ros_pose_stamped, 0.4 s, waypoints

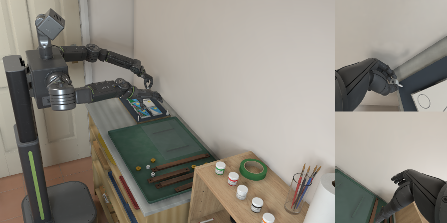R 462 -390 1157, 42 -4 -91, 90 -8 42, 81, tips 13 -10 103, 18 89 104, 3 90 105, -11 90 102, -24 88 86. L 723 231 901, 0 0 -100, -98 -19 0, 10, tips 13 -26 105, 20 -49 105, 5 -49 105, -8 -36 47, -18 -35 43. Base. Camera -142 -1697 2000, 40 75 -52, 90 -44 6
right_pose: {position: {x: 0.4622, y: -0.3904, z: 1.1566}, orientation: {x: 0.720, y: 0.660, z: 0.145, w: 0.158}}
right_gripper: {position: 0.0806}
right_thumb: {thumb_x: 0.0125, thumb_y: -0.0104, thumb_z: 0.1033}
right_index: {index_x: 0.0177, index_y: 0.0891, index_z: 0.1042}
right_middle: {middle_x: 0.0033, middle_y: 0.0897, middle_z: 0.1053}
right_ring: {ring_x: -0.0105, ring_y: 0.0900, ring_z: 0.1022}
right_little: {little_x: -0.0237, little_y: 0.0879, little_z: 0.0857}
left_pose: {position: {x: 0.7227, y: 0.2314, z: 0.9007}, orientation: {x: -0.771, y: 0.637, z: 0.001, w: 0.001}}
left_gripper: {position: 0.0099}
left_thumb: {thumb_x: 0.0125, thumb_y: -0.0262, thumb_z: 0.1049}
left_index: {index_x: 0.0202, index_y: -0.0487, index_z: 0.1051}
left_middle: {middle_x: 0.0050, middle_y: -0.0488, middle_z: 0.1054}
left_ring: {ring_x: -0.0083, ring_y: -0.0364, ring_z: 0.0467}
left_little: {little_x: -0.0184, little_y: -0.0351, little_z: 0.0426}
base: {forward: 0.0000, left: 0.0000, turn_left: 0.000}

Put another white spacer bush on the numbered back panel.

right_pose: {position: {x: 0.4621, y: -0.3910, z: 1.1564}, orientation: {x: 0.721, y: 0.660, z: 0.143, w: 0.155}}
right_thumb: {thumb_x: 0.0125, thumb_y: -0.0103, thumb_z: 0.1033}
right_index: {index_x: 0.0178, index_y: 0.0890, index_z: 0.1043}
right_middle: {middle_x: 0.0033, middle_y: 0.0896, middle_z: 0.1053}
right_ring: {ring_x: -0.0106, ring_y: 0.0899, ring_z: 0.1022}
right_little: {little_x: -0.0237, little_y: 0.0878, little_z: 0.0858}
left_pose: {position: {x: 0.7229, y: 0.2320, z: 0.8677}, orientation: {x: -0.769, y: 0.639, z: 0.000, w: -0.001}}
left_gripper: {position: 0.0000}
left_thumb: {thumb_x: 0.0121, thumb_y: -0.0386, thumb_z: 0.1015}
left_index: {index_x: 0.0189, index_y: -0.0458, index_z: 0.1041}
left_middle: {middle_x: 0.0047, middle_y: -0.0412, middle_z: 0.1017}
left_ring: {ring_x: -0.0084, ring_y: -0.0357, ring_z: 0.0474}
left_little: {little_x: -0.0178, little_y: -0.0341, little_z: 0.0439}
base: {forward: -0.0001, left: -0.0004, turn_left: 0.000}
